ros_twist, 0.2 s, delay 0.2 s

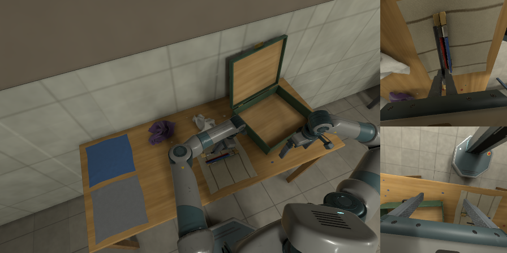R 371 -369 249, 0 0 -100, 0 100 0, 128. L 582 -56 87, 1 37 -93, -100 5 1, 10. Base. Camera 139 231 1168, 52 -16 -84, -36 -93 -4

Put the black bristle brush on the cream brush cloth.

right_twist: {linear: {x: 0.000, y: 0.000, z: 0.000}, angular: {x: 0.00, y: 0.00, z: 0.00}}
right_gripper: {position: 0.128}
left_twist: {linear: {x: -0.009, y: -0.017, z: -0.061}, angular: {x: 0.00, y: 0.00, z: 0.00}}
left_gripper: {position: 0.007}
cmd_vel: {linear: {x: 0.000, y: 0.000}, angular: {z: 0.00}}
